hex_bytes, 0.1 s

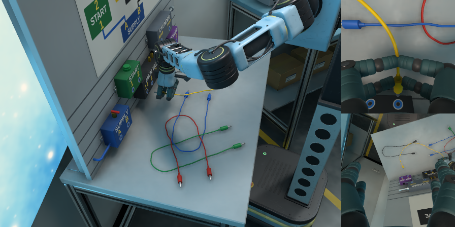R 298 225 1189, 0 100 0, -53 0 -85, 112, tips 19 -66 131, 19 66 131, -19 66 131, -19 -66 131. L -66 784 939, -5 100 2, -29 0 -96, 0, tips 19 4 106, 19 -5 105, -19 -11 107, -19 12 107. Base. Camera 835, -5 68 73, 100 7 0

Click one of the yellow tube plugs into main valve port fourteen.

800800800800800800000800800800800800800800800800800800800800800800800800800FEF800800800800800800800800800800800800800800800
